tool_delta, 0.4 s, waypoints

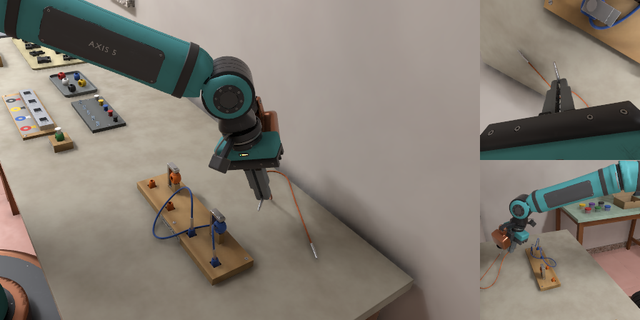R 78 487 637, 35 94 1, -90 33 28, 4. Camera 566, 4 55 84, 100 -7 0

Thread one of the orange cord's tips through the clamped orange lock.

R434606473482509562496
